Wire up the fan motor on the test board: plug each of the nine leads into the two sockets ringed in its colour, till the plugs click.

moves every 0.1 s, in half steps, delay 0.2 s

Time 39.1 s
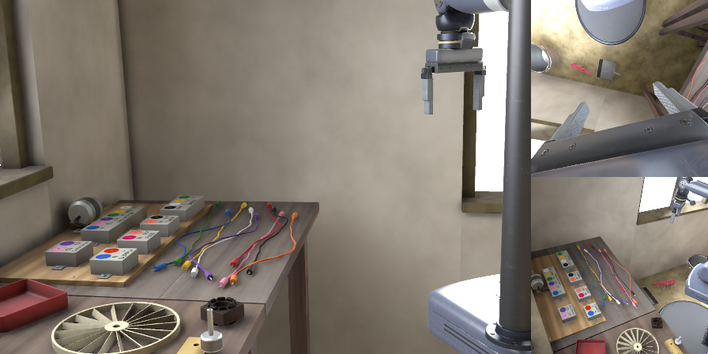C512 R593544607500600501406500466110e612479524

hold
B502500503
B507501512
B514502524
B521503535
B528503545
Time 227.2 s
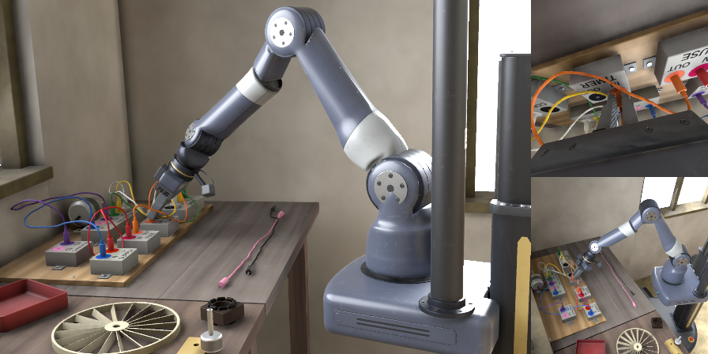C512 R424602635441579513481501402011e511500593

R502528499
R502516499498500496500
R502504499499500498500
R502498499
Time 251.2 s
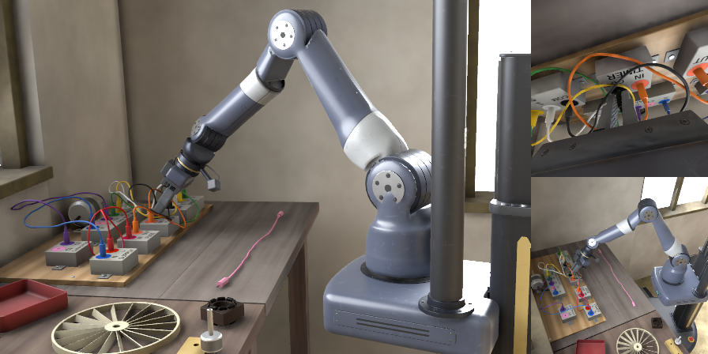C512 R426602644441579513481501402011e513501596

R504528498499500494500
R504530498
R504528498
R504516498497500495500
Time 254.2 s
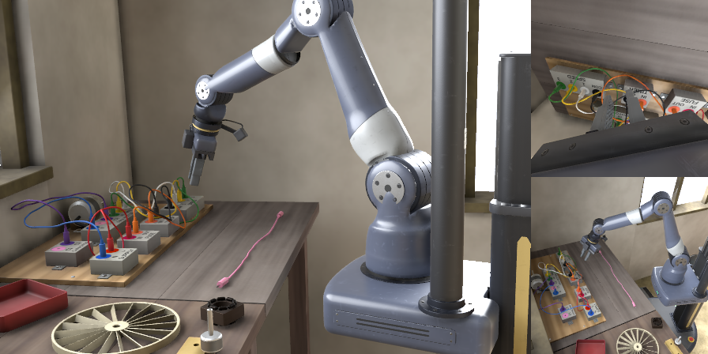C512 R450584645473594521522527406024e525490587

R551504518518478474500
R549506519517478473500
R549508519517478473500
R548508522517480473500
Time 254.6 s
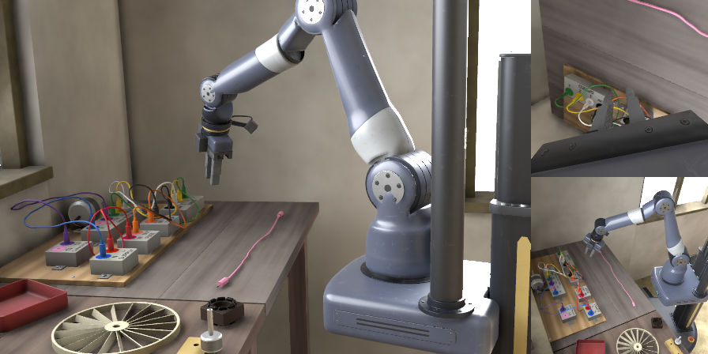C512 R461585649487595530544532416024e527489586

R547508520515480474500
R549510519517478473500
R549510519518478474500
R547510520516478475500
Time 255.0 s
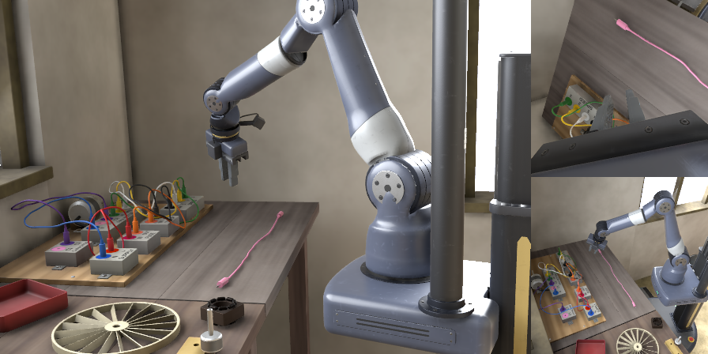C512 R473588655502591542565530431024e527489586

R547512520517478473500
R546514518517478473500
R544516517518478474500
R544518517516478475500
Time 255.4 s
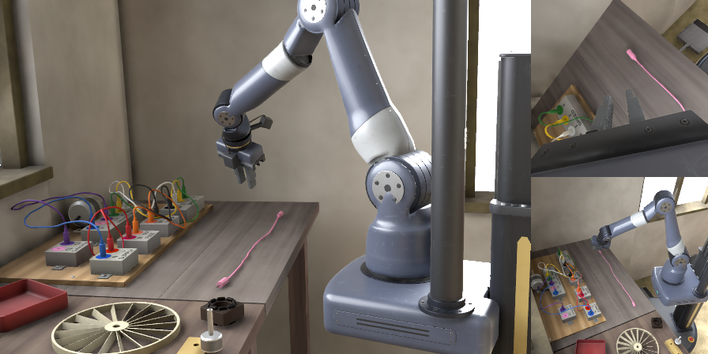C512 R482590659510584553580525445024e528489586

R544522517517478473500
R539526517518480474500
R535530515516478475500
R532532512514480476500
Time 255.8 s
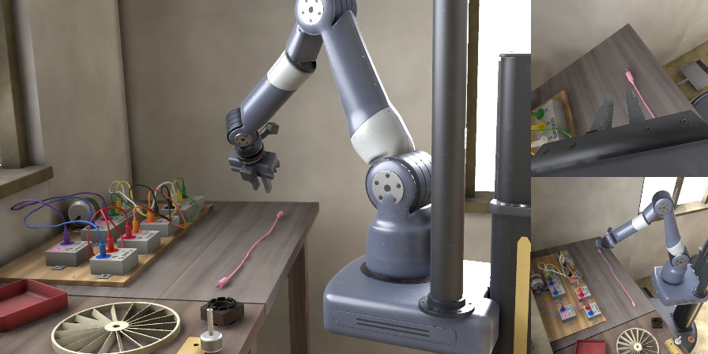C512 R492596663517572567593512464024e526490588

R529534512514484479500
R521530509510488485500
R515522506
R508512502502498499500
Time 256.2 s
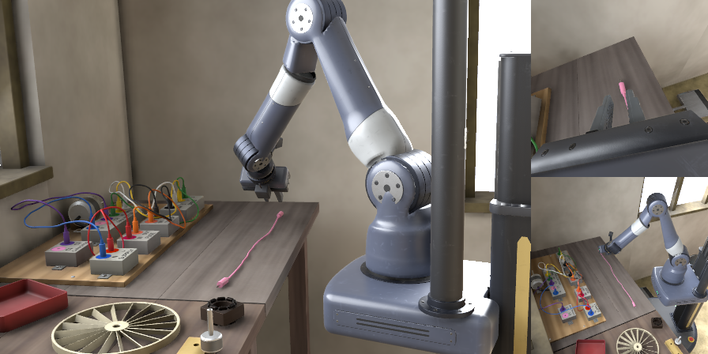C512 R498603666518563576597500477024e521494593

hold
hold
hold
hold
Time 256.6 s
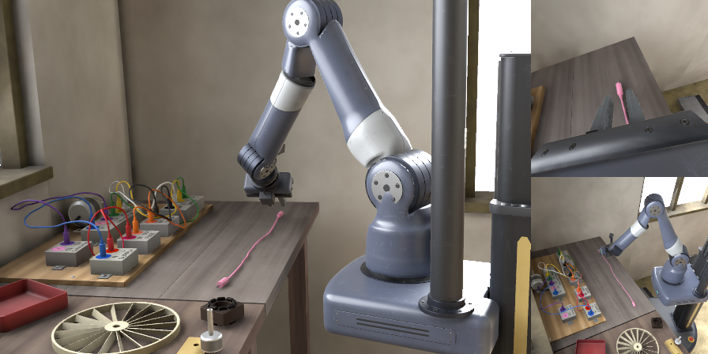C512 R499605666517562577598500478024e520495594

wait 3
R502504508500500500497
R503510519
R505518529500502500500
R507522535
R506524533500502500500
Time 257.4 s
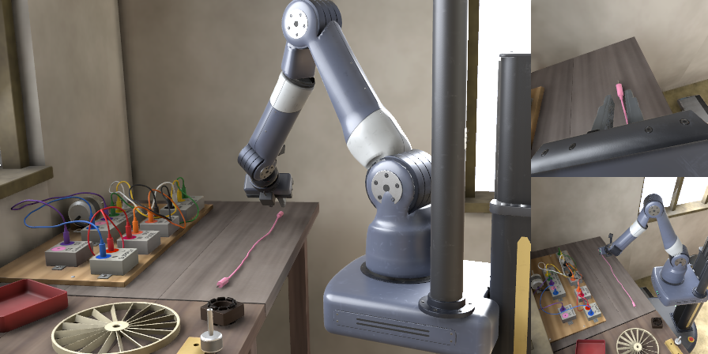C512 R499606669518562576597500478021e519497597

R505522527
R504520516
R504518507
R504512503
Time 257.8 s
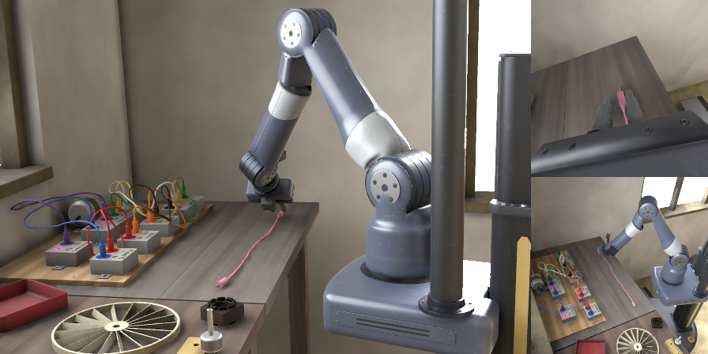C512 R500611675519562576597500476021e518501602

R503506501
R502502499
hold
hold
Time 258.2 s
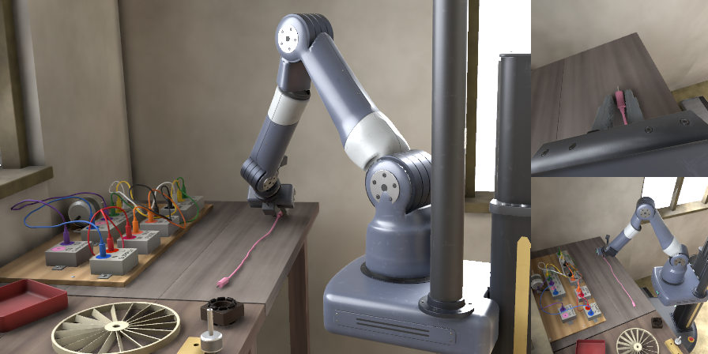C512 R500614676519562576597500476021e517503604

R500498500500500500479
hold
hold
R502500499
hold
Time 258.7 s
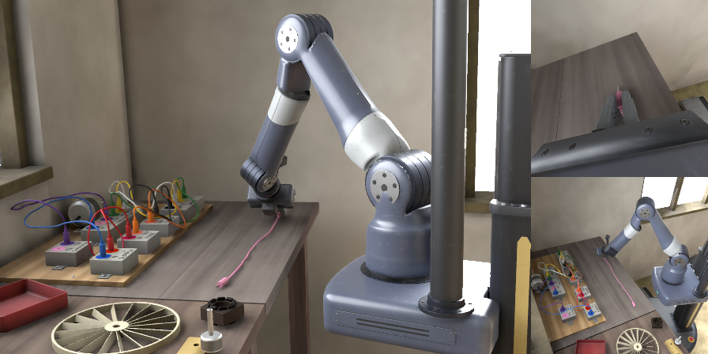C512 R500614676519562576597500476012e517503604

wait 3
R502492499
R499480498499502503500
R495460496497506506500
R491444496493510513500
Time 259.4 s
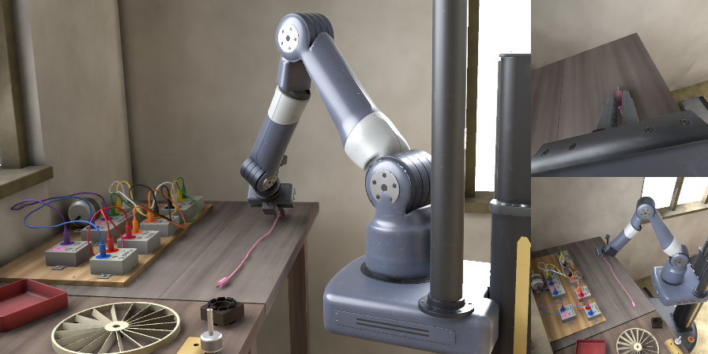C512 R500613676519562576597500476011e517502604

R483430493487516518500
R476426490485520522500
R468426488486520524500
R460430485485520526500
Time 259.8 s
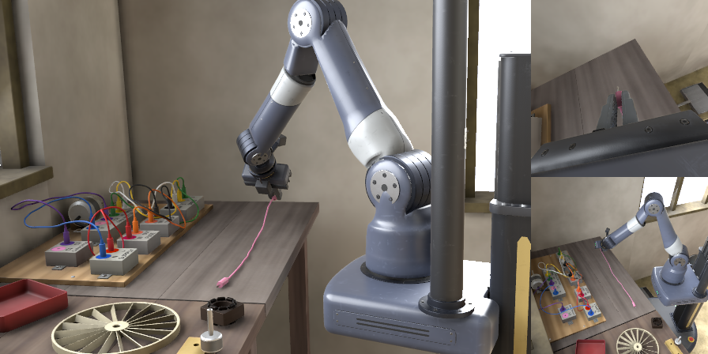C512 R497600675518569570594508467011e523495597

R450442479485522526500
R441452475484522525500
R431460474482520526500
R428468473483520527500
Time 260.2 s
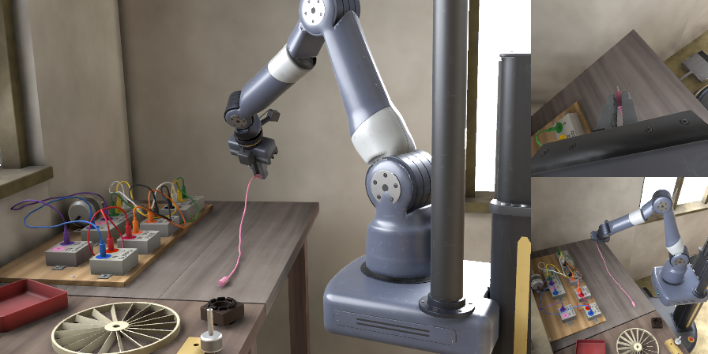C512 R487586671514580559584521451011e529490590

R426476472485520526500
R426482472484520525500
R425486470484520525500
R425488470485520526500
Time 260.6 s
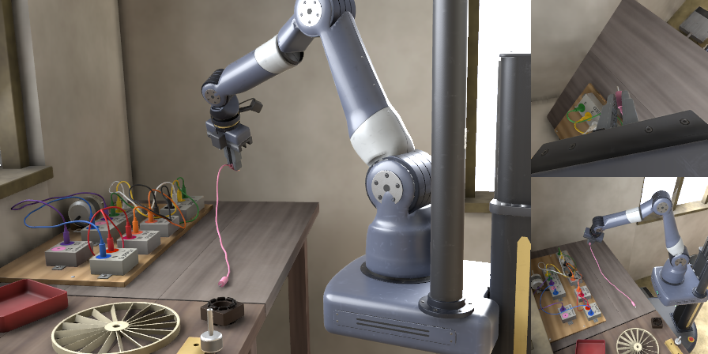C512 R471580665506588546571529435011e526490588

R422490470485520526500
R423492471485520526500
R422492470485520526500
R419494469485520526500
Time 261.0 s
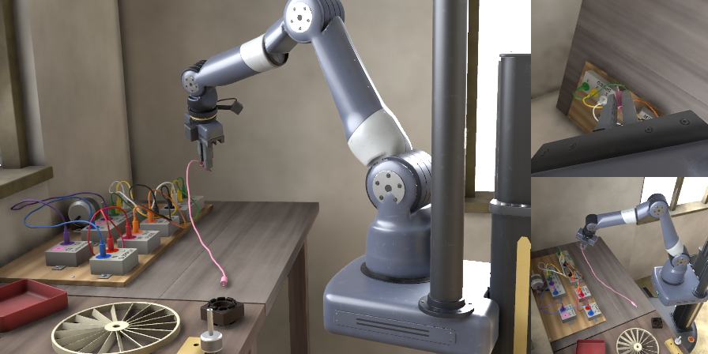C512 R453577658495593535554532422011e521493589

R420494470485520526500
R422496470485520526500
R422498470485520526500
R420500470484520525500
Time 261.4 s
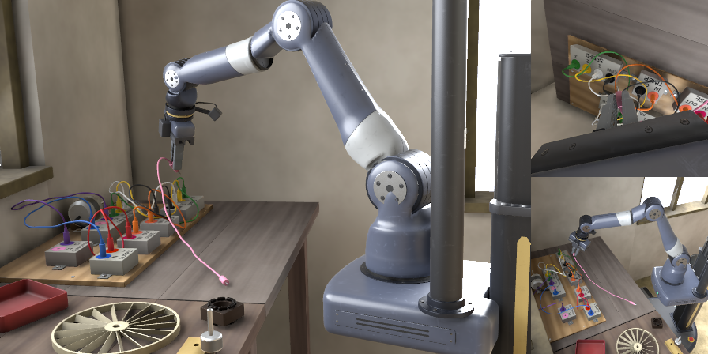C512 R436576651481595526534531411011e515497590

R419502469484520525500
R421504468485522526500
R421508468484522529500
R426514472485520526500
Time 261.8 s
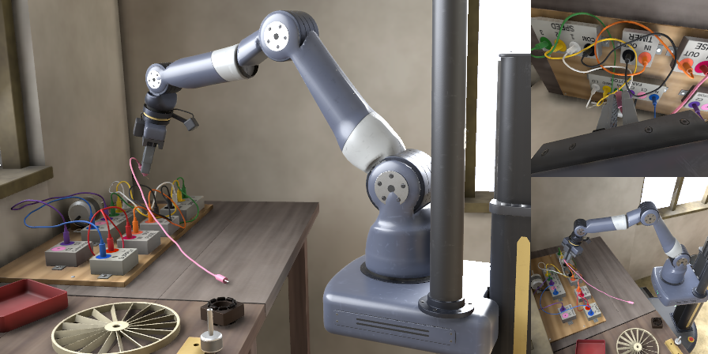C512 R418577644467593518514524404011e509501591

R428524473485520526500
R437536475485520526500
R451550481487518526500
R467560486487516523500
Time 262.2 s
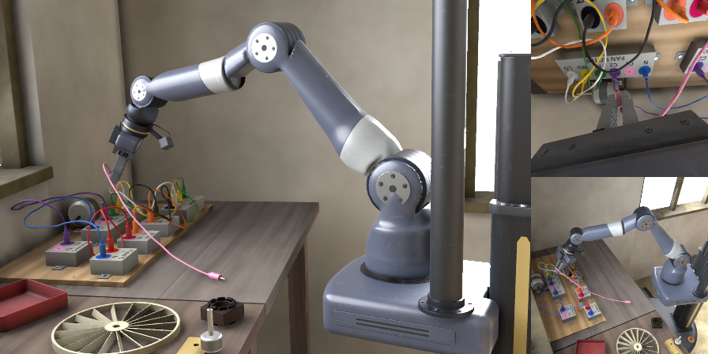C512 R401581638452586514495513401011e502506591

R482558492489514517500
R493548495493510513500
R498530496497504506500
R500518500
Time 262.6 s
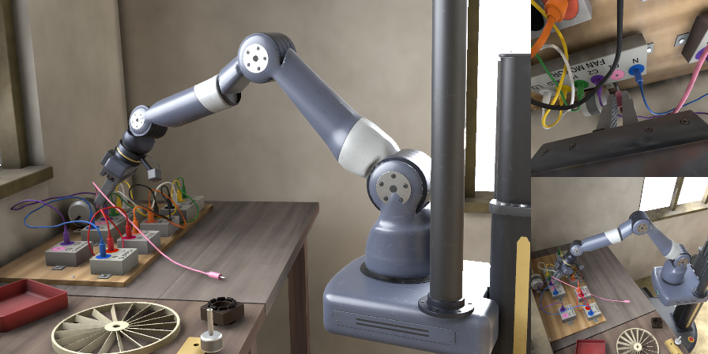C512 R394595635440579513481502402011e497512592

hold
R503500501
hold
R502498499
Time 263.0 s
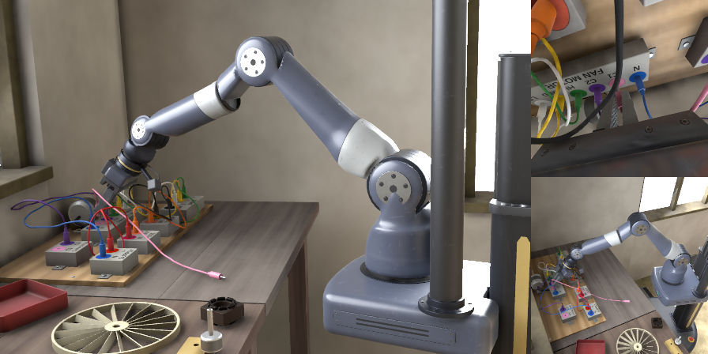C512 R393597635440579513481501402011e496513593

hold
R502500499
R504504500499500503500
R504508500
R504510500
R502516499
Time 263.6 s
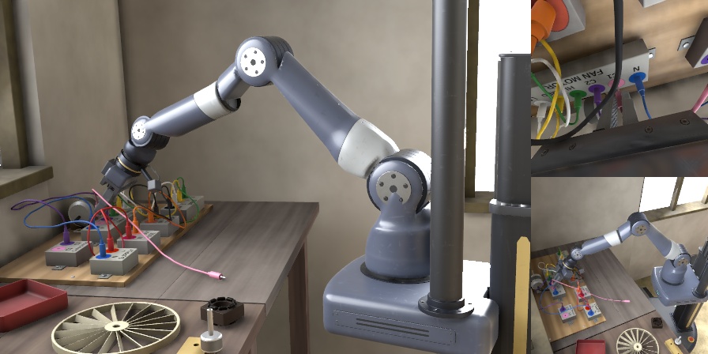C512 R394598635439578512481501402011e496513593

R502520499498500501500
R502526499
R504530498498500496500
R504532498
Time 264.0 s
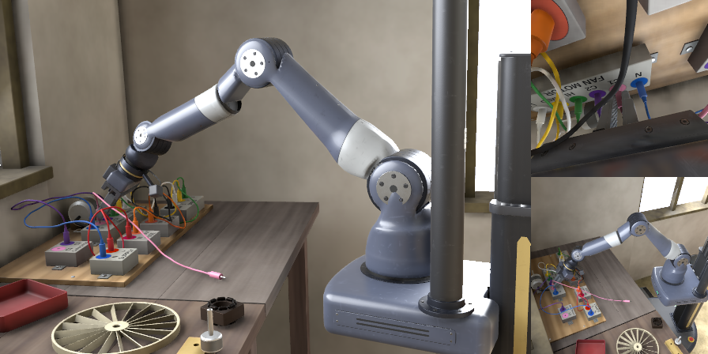C512 R394601635438577512481500402011e496514594

R504534498499500494500
hold
R504528498
R502516499498500496500
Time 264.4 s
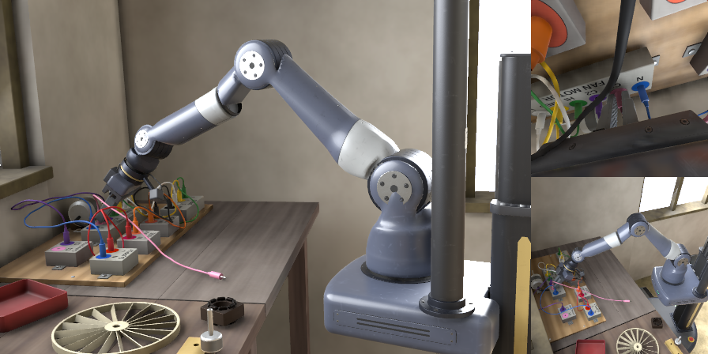C512 R394602635438577512480500402011e495515594

R502504499
R502498499499500498500
R502494499
R502496499
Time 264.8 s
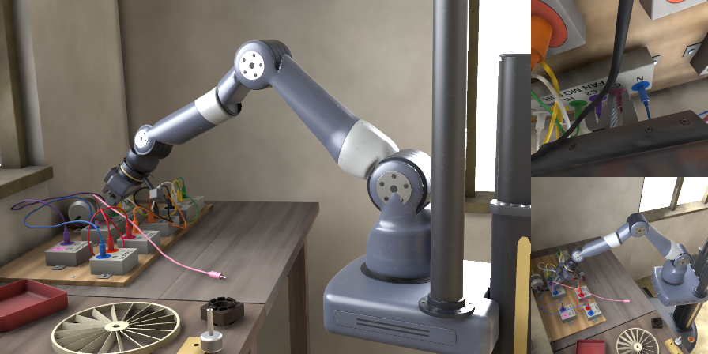C512 R394602635438578512480500402011e495515594

R502498499
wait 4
R504498498
hold
hold
R504498498500498500513
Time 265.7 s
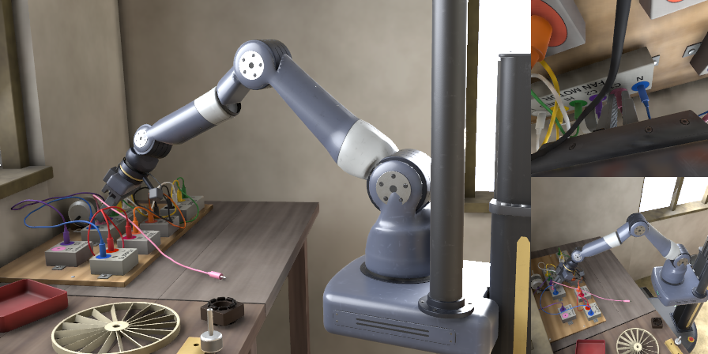C512 R394602635438578512480500402011e495515594

hold
hold
hold
R504494500
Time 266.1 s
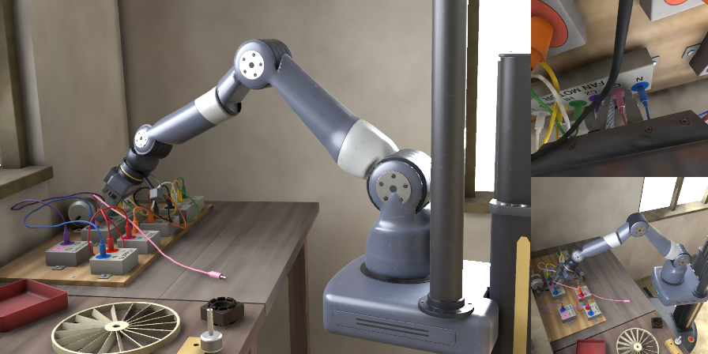C512 R394602635438578512481500402024e495514594

R511488499
R520474496499502498500
R533458494496504493500
R543448490492504486500
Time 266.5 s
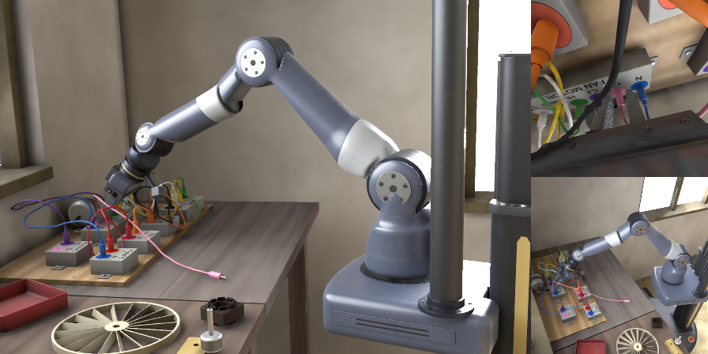C512 R396600634439578512480500402024e497512593

R546440489488506477500
R550442482486508471500
R554448473486508469500
R555460463485508467500
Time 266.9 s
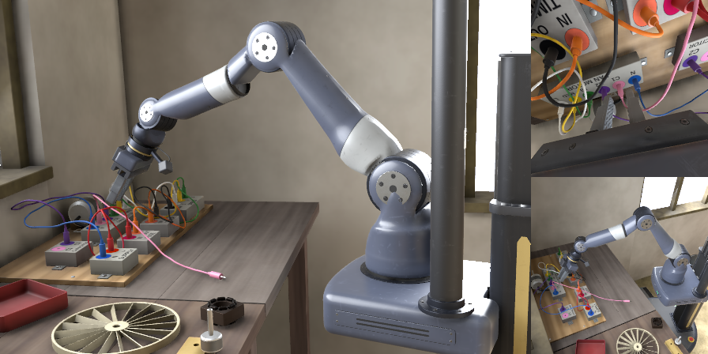C512 R404589632449586509477496403024e502506591

R554472453485508467500
R553484446485508467500
R553490442485508467500
R552496440485508467500
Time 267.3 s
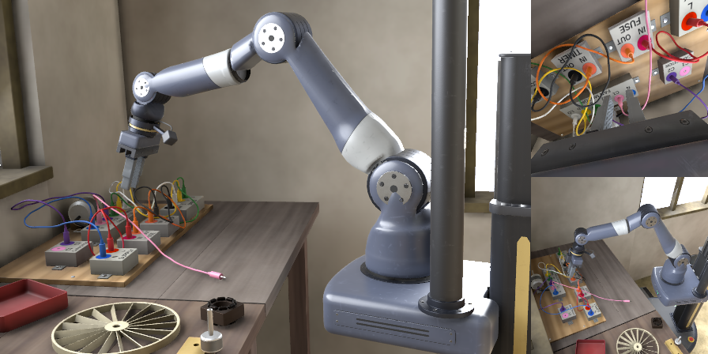C512 R417581622475597500468492406024e506502586

R551500438485508467500
R550502437485508467500
R549504439485508467500
R548510442485508467500
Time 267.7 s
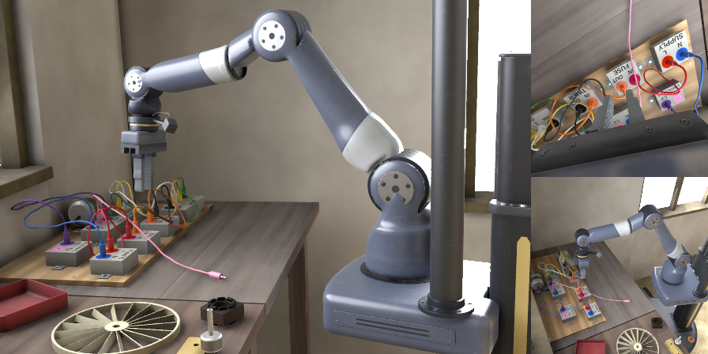C512 R427581610495599491461490408024e505501584

R548512442483508468500
R549516439483508468500
R547518440485508467500
R546520443485508467500
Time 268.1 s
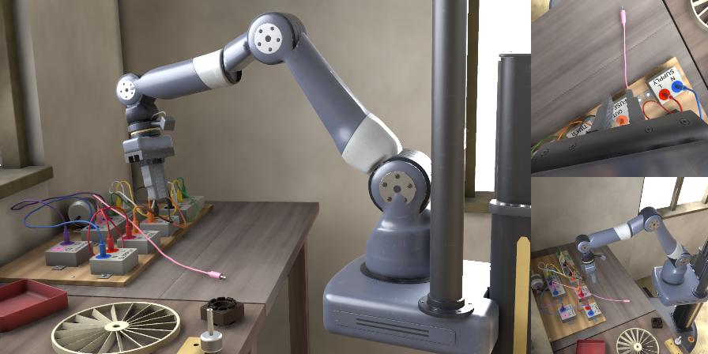C512 R437584597519596479453490412024e503502582

R546522443485508467500
R546526446483508468500
R543530449484508470500
R540536451486508469500
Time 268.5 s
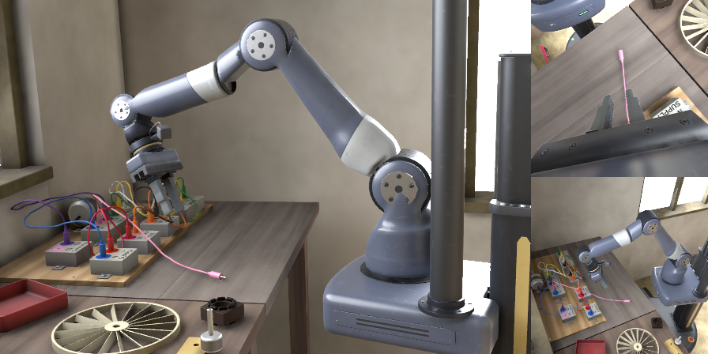C512 R447589584540586467446493416024e499505580

R536542453486508469500
R533546460485508472500
R527544470488506477500
R520538478491504484500
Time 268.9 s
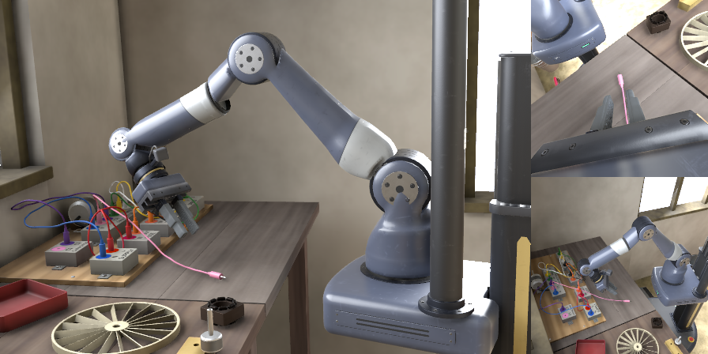C512 R455598574556570455439497421024e493511580

R513524486
R508512493499500498500
hold
R503500501
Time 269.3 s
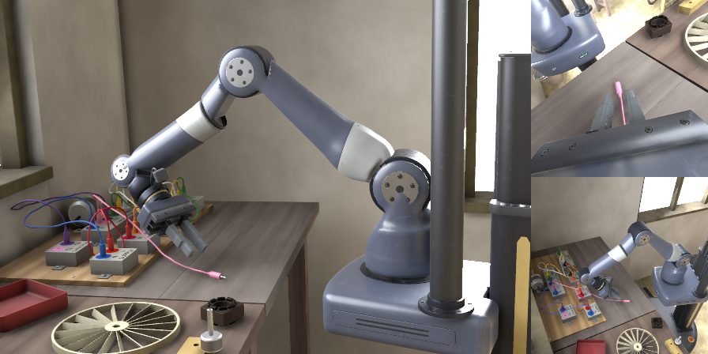C512 R459605570561562450437499422024e488517581

hold
hold
hold
R509502495500500500497
R518508490
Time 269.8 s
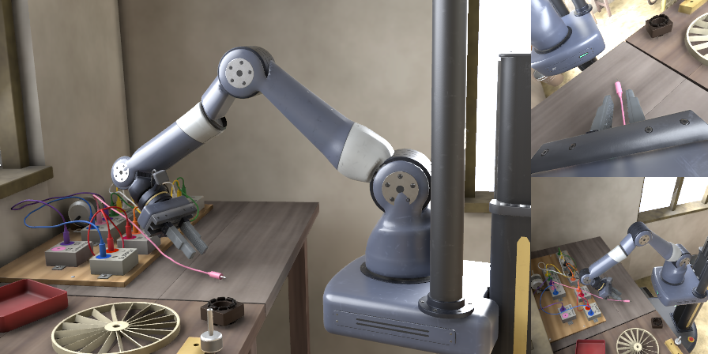C512 R459605570561562450437500422024e488517581

R527514483
R534520479
R532522480502502499500
R525522484
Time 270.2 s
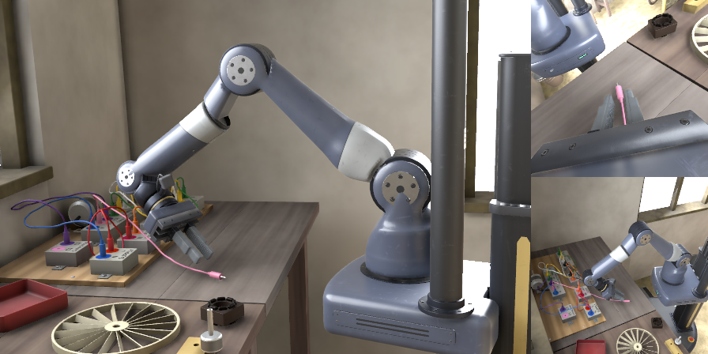C512 R463608567561561450437500422021e488516580

R518520490
R509518495
R504512498
R502506499
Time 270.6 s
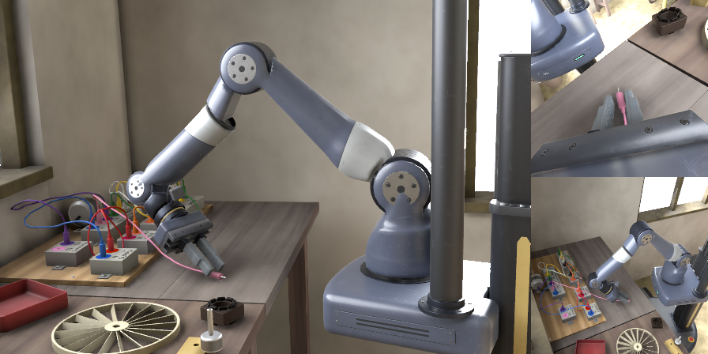C512 R468613564561561450437501423021e489515579

R503502501
hold
R503498501500500500479
hold
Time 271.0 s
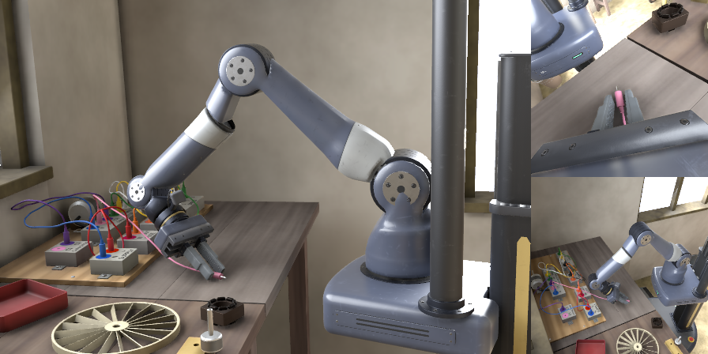C512 R468614564561562450437501423021e488516579

hold
hold
hold
hold
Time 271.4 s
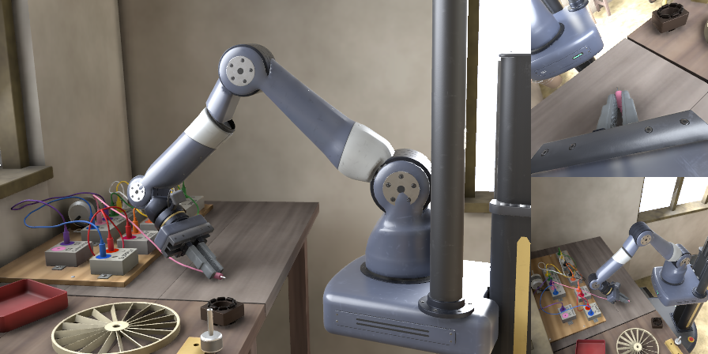C512 R468614564561561450437501423011e488516579

R501492502501500502500
R501480502500498504500
R498460501503496510500
R494442501508496514500
R487428505512494523500
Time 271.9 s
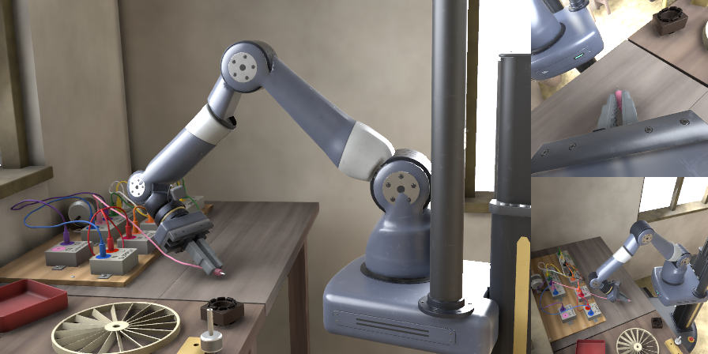C512 R468612564560563451437499422011e489515578

R481422506514492529500
R473420508514492531500
R464426513514492531500
R451436515514492531500
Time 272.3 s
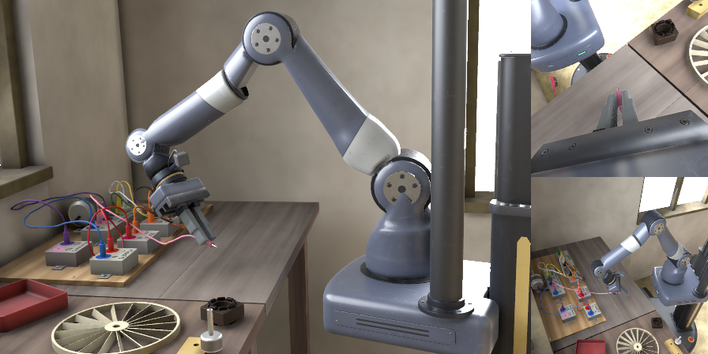C512 R464596565549577460442496419011e500502574

R441446516514492531500
R431458519515492533500
R424466523515492533500
R422476524514492531500
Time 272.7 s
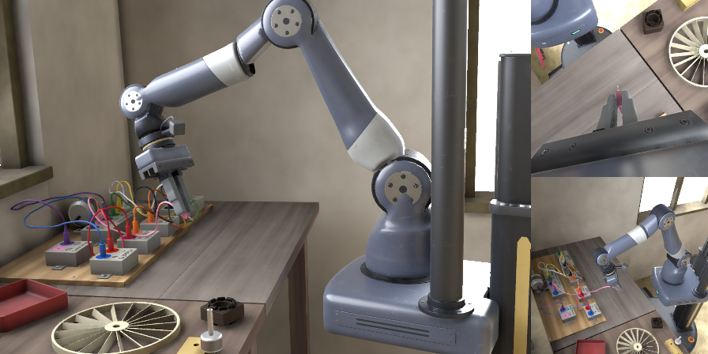C512 R452582568531591472448492415011e509495570

R419482523515492533500
R418486524515492533500
R418488524515492533500
R416492525515492533500
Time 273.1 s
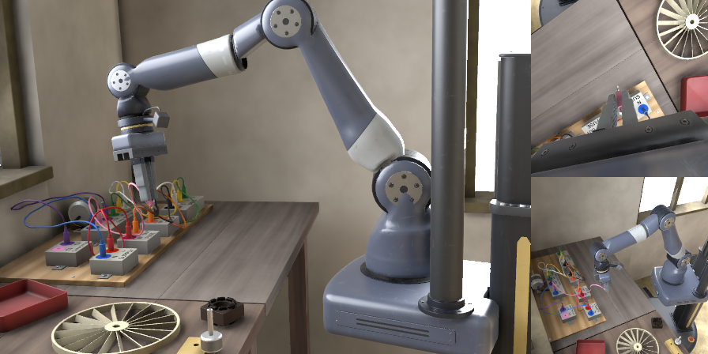C512 R434577573509598485456490411011e509495569

R418494524515494533500
R415496523515492533500
R418498524515492533500
R416506525515492533500
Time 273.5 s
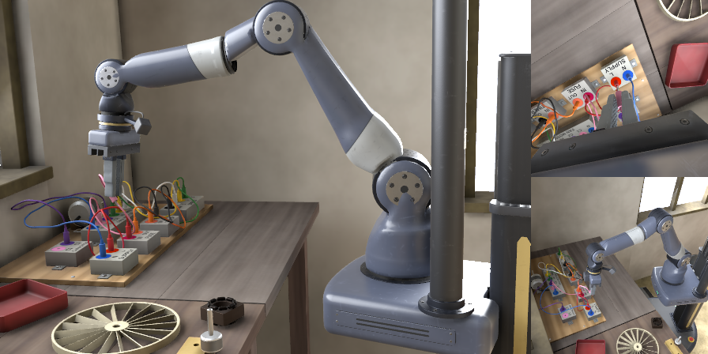C512 R415576578486599496463491407011e505498569

R418512524516492534500
R425526520515492533500
R433538518515492533500
R450554516515492533500
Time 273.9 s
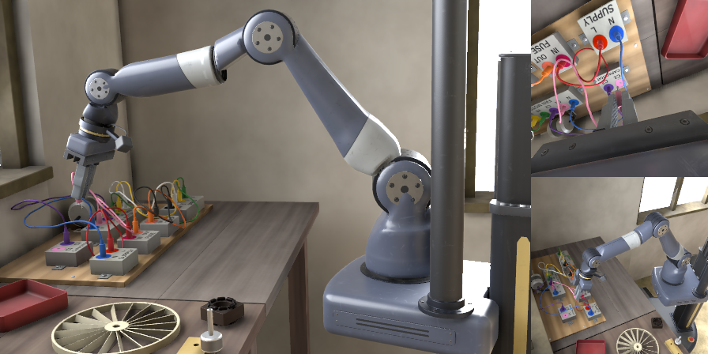C512 R396578583463593506471494404011e500502569

R466564512514492529500
R483560507510494522500
R493550504506496515500
R499534503
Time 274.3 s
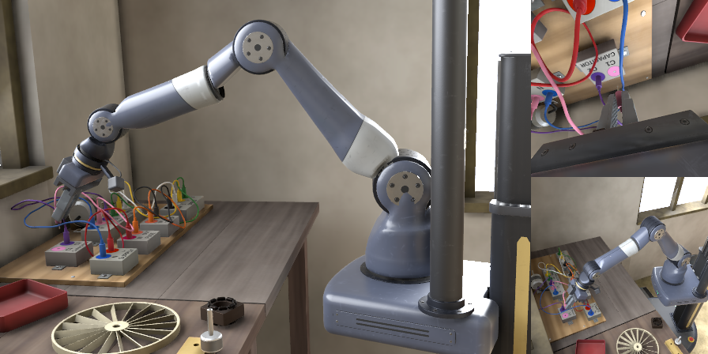C512 R385590586443581512478499403011e495506569

R501518502501500502500
hold
hold
hold
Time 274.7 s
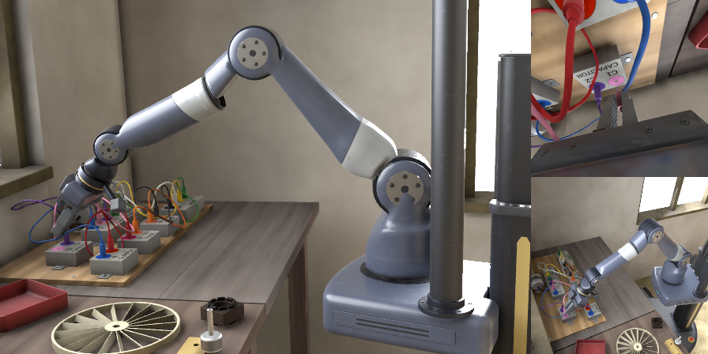C512 R384597586439578513479500402011e493508569

hold
hold
R504498503
hold
hold
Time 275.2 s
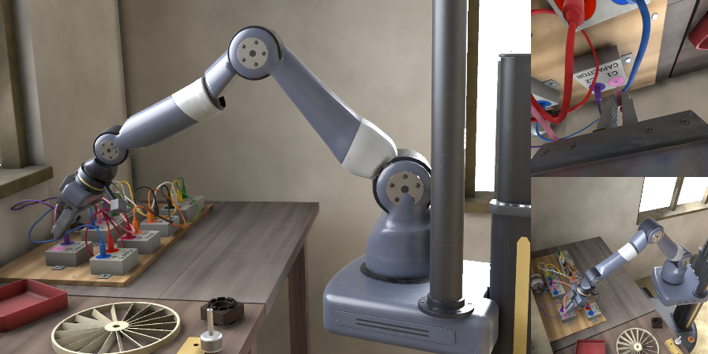C512 R384597586439578513479500402011e493508569

hold
R503500501
R502504499
R502510499
R502514499
R503516501
